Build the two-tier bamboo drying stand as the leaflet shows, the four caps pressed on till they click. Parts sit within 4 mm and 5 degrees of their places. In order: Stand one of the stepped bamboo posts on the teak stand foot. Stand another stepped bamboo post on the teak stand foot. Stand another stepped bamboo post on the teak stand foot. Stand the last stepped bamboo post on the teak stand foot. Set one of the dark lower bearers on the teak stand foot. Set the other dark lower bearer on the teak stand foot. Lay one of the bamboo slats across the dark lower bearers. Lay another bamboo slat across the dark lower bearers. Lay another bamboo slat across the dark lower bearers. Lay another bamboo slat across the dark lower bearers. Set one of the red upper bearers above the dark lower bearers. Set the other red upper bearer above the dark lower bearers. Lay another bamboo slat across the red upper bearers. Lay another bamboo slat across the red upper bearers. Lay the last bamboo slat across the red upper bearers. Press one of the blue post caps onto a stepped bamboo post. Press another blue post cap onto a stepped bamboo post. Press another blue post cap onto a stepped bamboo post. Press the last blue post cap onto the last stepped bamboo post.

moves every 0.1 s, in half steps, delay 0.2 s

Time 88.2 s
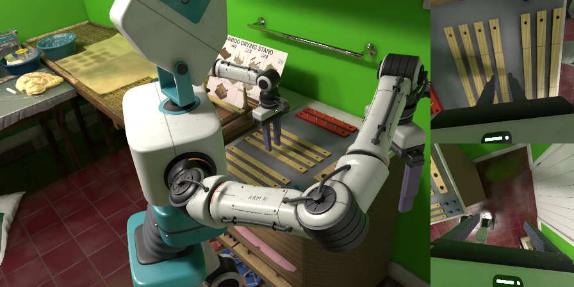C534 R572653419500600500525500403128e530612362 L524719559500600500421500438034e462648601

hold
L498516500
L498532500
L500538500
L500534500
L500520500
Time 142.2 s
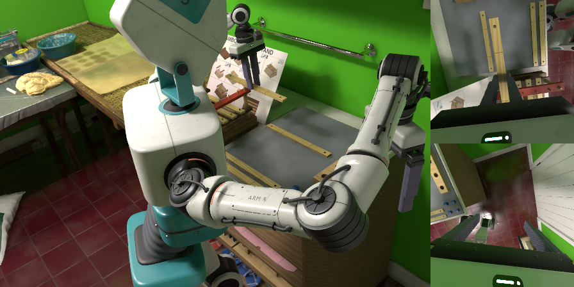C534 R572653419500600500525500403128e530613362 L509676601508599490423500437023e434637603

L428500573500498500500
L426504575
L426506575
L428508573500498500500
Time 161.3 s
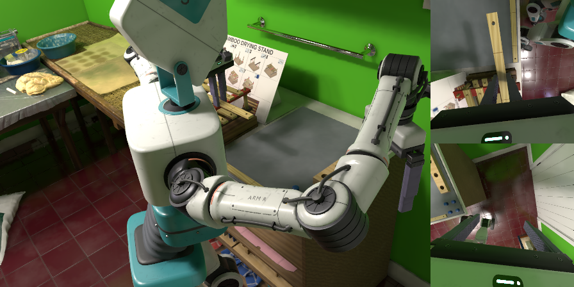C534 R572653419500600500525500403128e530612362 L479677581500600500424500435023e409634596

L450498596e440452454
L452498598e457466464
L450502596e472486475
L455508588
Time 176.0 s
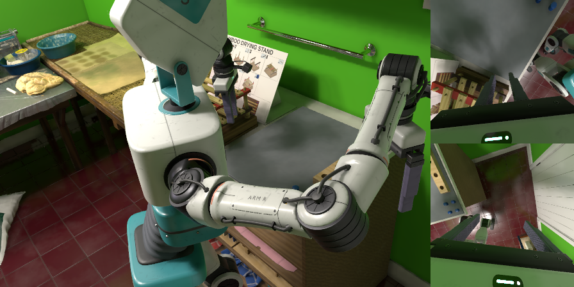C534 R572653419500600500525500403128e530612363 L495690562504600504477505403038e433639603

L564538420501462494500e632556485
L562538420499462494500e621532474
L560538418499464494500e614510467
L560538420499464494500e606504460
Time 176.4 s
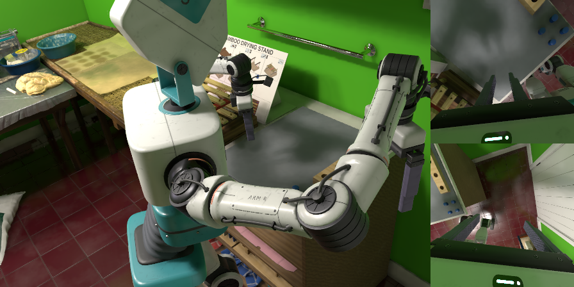C534 R572653419500600500525500403128e530612363 L509699544507600506505506400038e464652600

L560538420499464492500e599500454
L560540420497464492500e590510447
L560540422497464492500
L560540422497464494500
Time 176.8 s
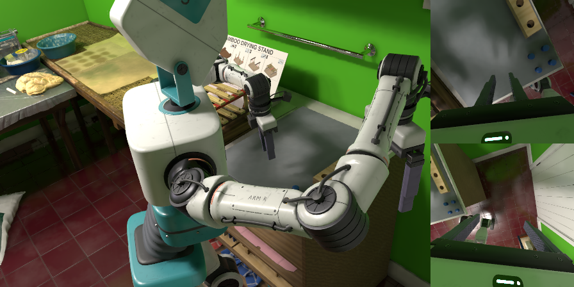C534 R572653419500600500525500403128e530612363 L522707527509599508532505406038e487653589

L555538427497468494500
L546536438497472494500
L532528457497480494500
L521518474496488496500
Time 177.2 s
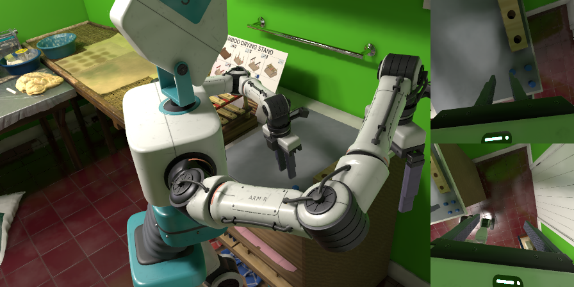C534 R572653419500600500524500403128e530612363 L534716511511599510555502416038e501660574

L509510489
hold
L500500500
hold
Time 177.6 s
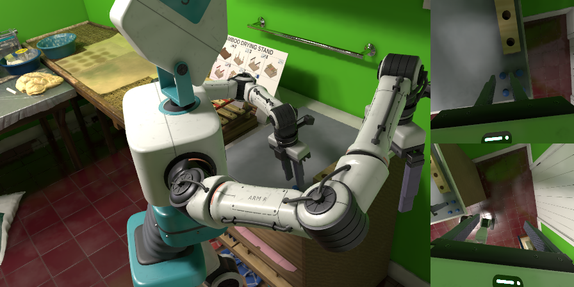C534 R572653419500600500525500403128e530612363 L537718507512599509559500419038e503662571

hold
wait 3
L502514500500498500500
L502530500
L502536500
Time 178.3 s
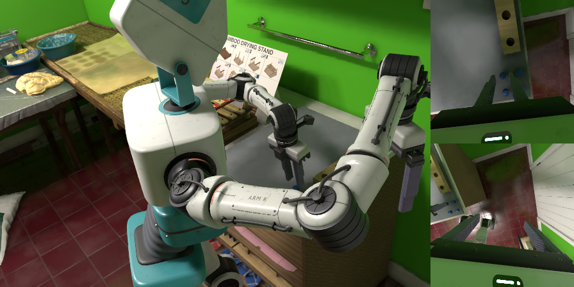C534 R572653419500600500525500403128e530613363 L537719507513599509560500420038e503662571

L500534500
L500520500
hold
hold
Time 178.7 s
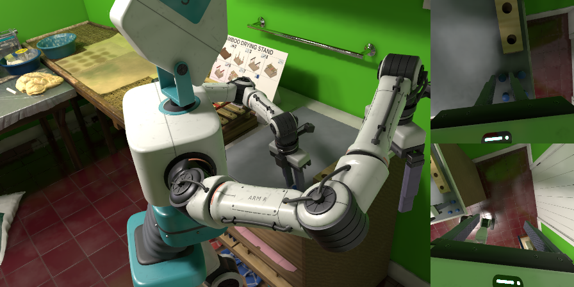C534 R572653419500600500524500403128e530613363 L537726507512599509560500420038e501665571

L500500500500500500462
hold
hold
hold
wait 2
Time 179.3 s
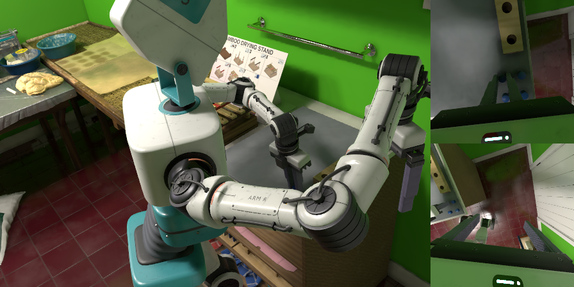C534 R572653419500600500525500403128e530613363 L537726507513599509560500420021e501665571

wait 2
L500486500
L498470500
L498452504e508472505
L497438512e509448515
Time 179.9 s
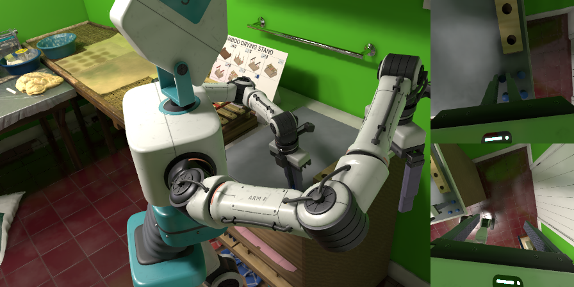C534 R572653419500600500525500403128e530613363 L537723507513599509560500420021e502664571

L486436535e492440535
L474442558e468452555
L464450577e445466567
L459456590500498502500
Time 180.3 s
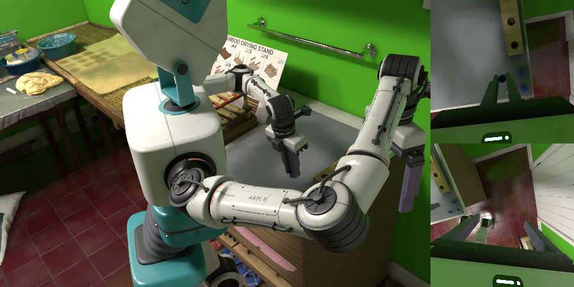C534 R572654419500600500524500403128e530613362 L534710515513599509560499420021e499653579

L456460596
L456464596502498502500
L456466596
L456468596
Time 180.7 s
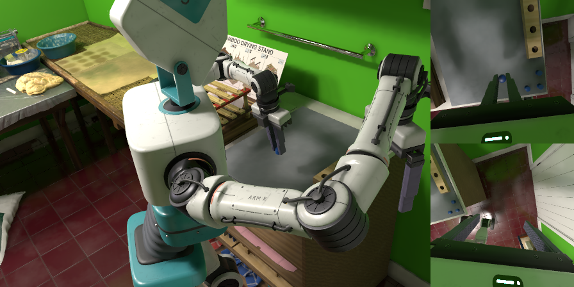C534 R572653419500600500525500403128e530612362 L525700535513599509561499420021e481647594

L456468598
L458466598502498500500
L458466596
L456468596502498502500
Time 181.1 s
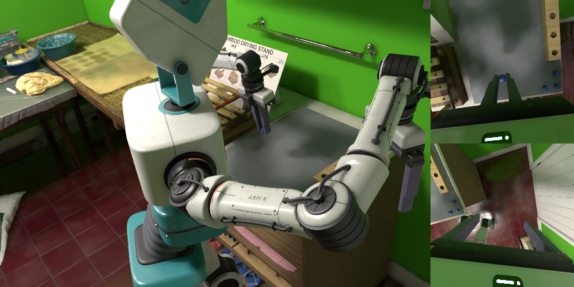C534 R572653419500600500525500403128e530612362 L515693557513599509561499421021e455642603

L456468596
L458468596500498500500
L458468598
L456468598502498500500
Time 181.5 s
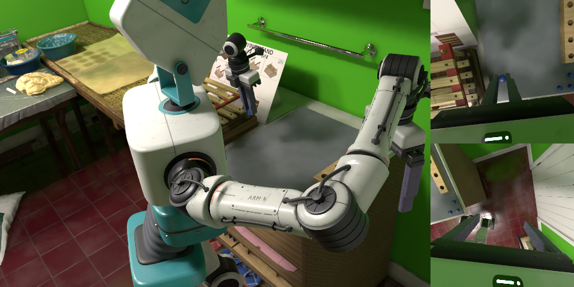C534 R572653419500600500525500403128e530612362 L506686578513599509562499421021e431637603

L456472598
L456476598
L452482598502498502500e452494481
L450488598e458498482
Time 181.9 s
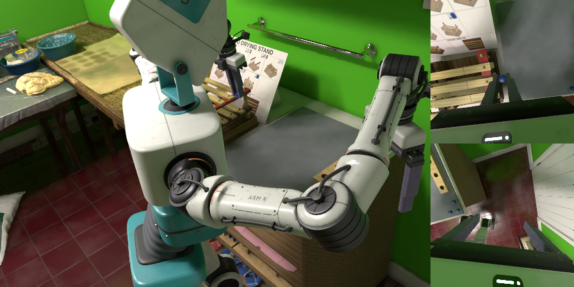C534 R572653419500600500524500403128e530612362 L496679599513599509562499422021e416633599

L450492600502498500500e467500485
L450496600
L450498598502498500500
L448500597
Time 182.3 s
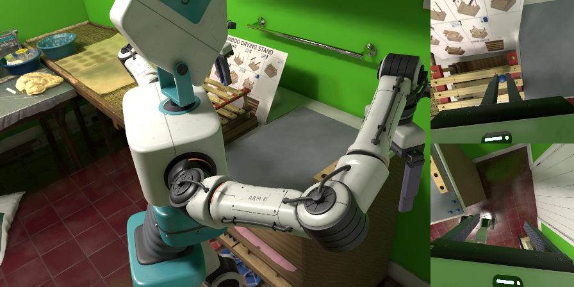C534 R572653419500600500525500403128e530612362 L485677621513599509563499423021e408633595

L448500599
L450500600502498500500
L450502600
L450504598
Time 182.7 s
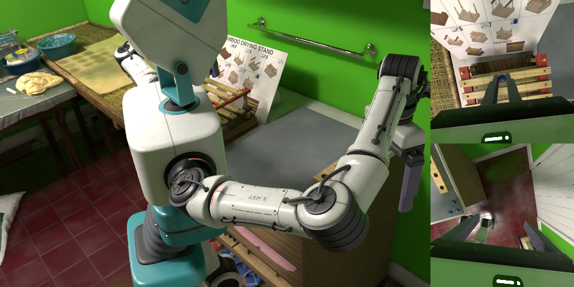C534 R572653419500600500525500403128e530612362 L474677643513599509564499423021e407632594

L455506590
L460508580504498502500
L470508557
L484506535
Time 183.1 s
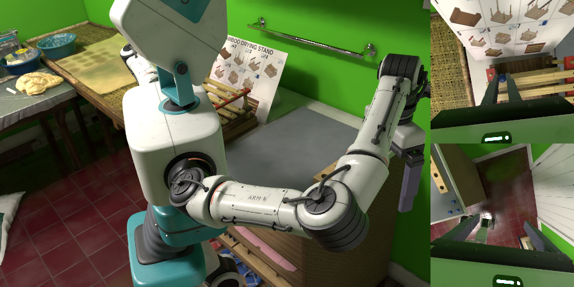C534 R572653419500600500525500403128e530612362 L463678663512599509565499424021e413632597

L494502518
hold
hold
hold
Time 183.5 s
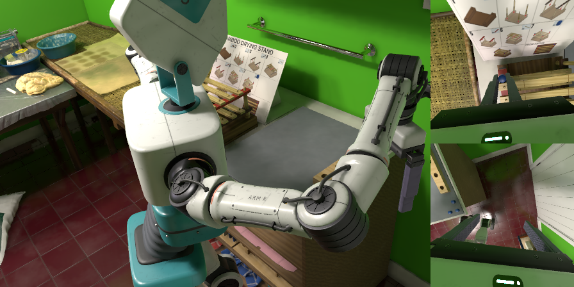C534 R572653419500600500524500403128e530612362 L461679667512599510565500424021e415633598

hold
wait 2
L502512498
L502524498
L500528498498498498500
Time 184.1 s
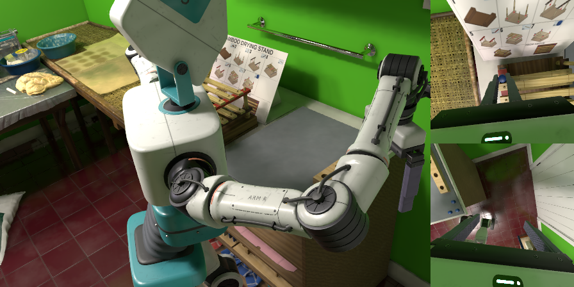C534 R572653419500600500525500403128e530612362 L461680667511599510565500424021e415632598

L498526500
L498516500500500500500
hold
hold
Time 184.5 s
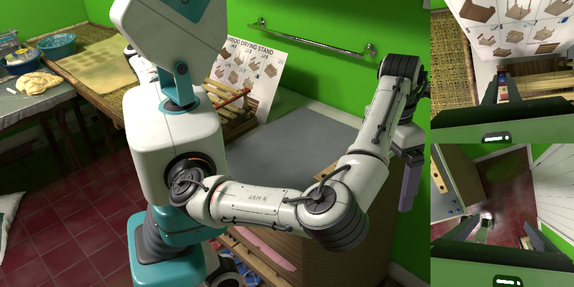C534 R572653419500600500525500403128e530612362 L461685667512599510565500424021e413632598

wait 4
L502506500
L502512500
L500518500
L500522500
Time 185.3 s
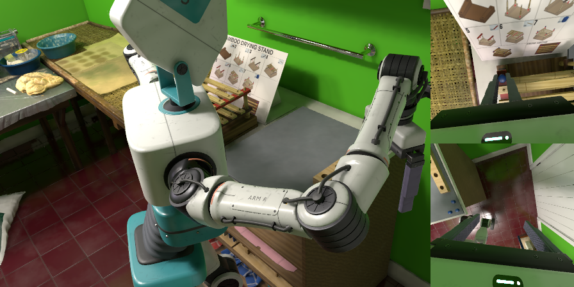C534 R572653419500600500525500403128e530612362 L461685667512599511565500424021e413632598

hold
hold
L498510502
L498502502
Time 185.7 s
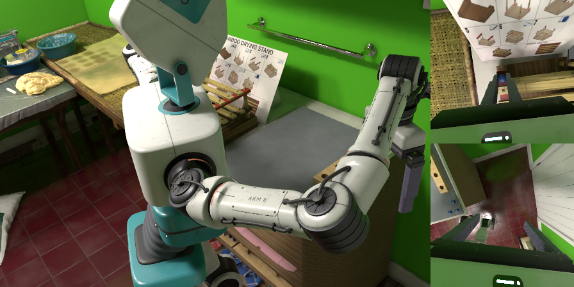C534 R572654419500600500525500403128e530612362 L461686667513599511565500424021e413632597

L500496502
L500490500
L500486500
L500486500e504506502
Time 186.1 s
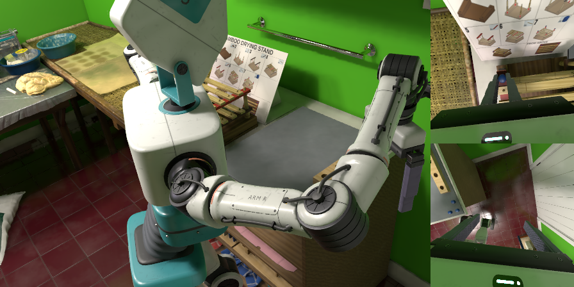C534 R572653419500600500525500403128e530612362 L461685667512599510565500424021e414632598

hold
hold
hold
hold
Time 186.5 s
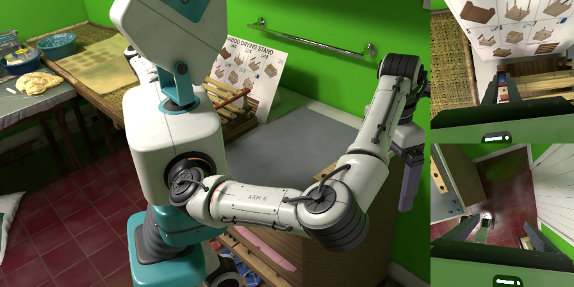C534 R572653419500600500525500403128e530612362 L461684667512599510565500424021e414633598

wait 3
L500508498
L500516498
L500512500
L498504500500500500512
hold
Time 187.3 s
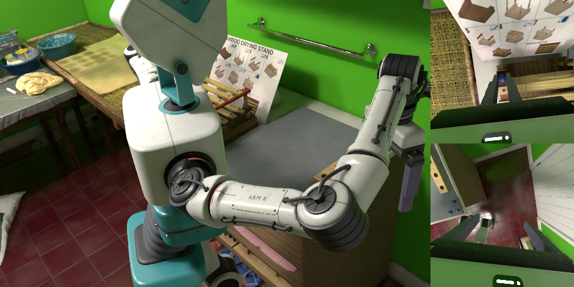C534 R572653419500600500525500403128e530612362 L461686667512599510565500424021e413633598

hold
hold
hold
hold
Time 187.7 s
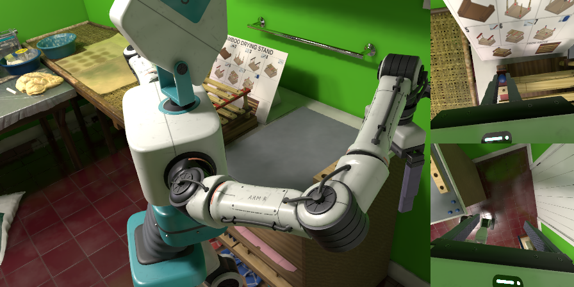C534 R572653419500600500525500403128e530612362 L461686667512599510565500424031e413633598

hold
hold
L502488500
L502474500
L503460494
